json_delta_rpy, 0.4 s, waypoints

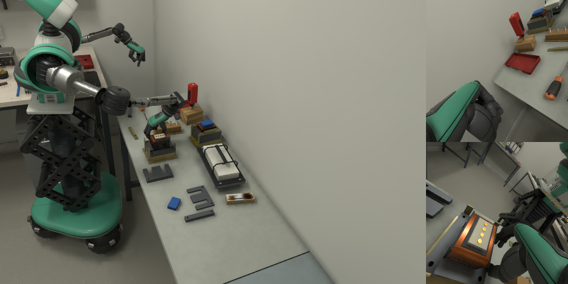R 439 -235 57, 0 2 -100, -100 0 0, 41, tips 15 19 124, 24 75 125, 6 75 126, -10 40 66, -21 39 59. L 409 323 195, 0 1 -100, -95 30 0, 0, tips 21 -44 81, 18 -47 124, 6 -44 75, -10 -40 66, -22 -39 59. Base. Camera 286 -1535 1005, 26 76 -59, 96 -27 8

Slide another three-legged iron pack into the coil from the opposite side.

{"right": {"position": {"x": -4.0, "y": 19.7, "z": 16.7}, "rotation": {"roll": -0.1, "pitch": 0.0, "yaw": 0.0}, "grip": 0.34, "thumb": {"thumb_x": 1.0, "thumb_y": 4.9, "thumb_z": 0.0}, "index": {"index_x": 0.0, "index_y": -5.2, "index_z": 0.0}, "middle": {"middle_x": 0.0, "middle_y": -6.0, "middle_z": 0.0}, "little": {"little_x": 0.3, "little_y": 0.1, "little_z": 0.2}}, "left": {"position": {"x": 0.1, "y": 0.1, "z": 0.0}, "thumb": {"thumb_x": 0.0, "thumb_y": -0.1, "thumb_z": 0.1}, "index": {"index_x": -0.2, "index_y": -1.4, "index_z": 0.4}, "middle": {"middle_x": 0.0, "middle_y": 0.0, "middle_z": -0.1}, "ring": {"ring_x": 0.0, "ring_y": 0.0, "ring_z": -0.1}, "little": {"little_x": 0.1, "little_y": 0.0, "little_z": -0.1}}}
